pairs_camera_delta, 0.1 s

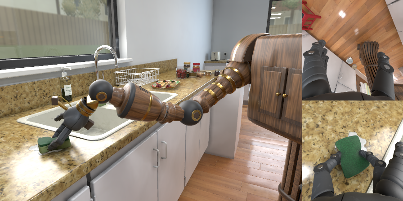R -323 131 690, -71 68 18, -19 -42 89, 40, tips 0 -34 146, 23 100 131, 0 24 148, -23 100 131. L 255 143 234, 2 97 25, -29 -24 93, 126, tips 0 76 145, 23 -74 147, 0 -74 147, -23 -74 147. Camera 532, -2 -97 -25

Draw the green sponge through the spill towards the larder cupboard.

R: position x=-26 y=-1 z=+18 rotation rx=+0.0 ry=+0.0 rz=-0.1 grip=-15 thumb thumb_x=+0 thumb_y=+5 thumb_z=-1 index index_x=+0 index_y=+0 index_z=+0 middle middle_x=+0 middle_y=-7 middle_z=-2 ring ring_x=+0 ring_y=+0 ring_z=+0 | L: position x=-1 y=+0 z=+0 rotation rx=+0.0 ry=+0.0 rz=-0.1
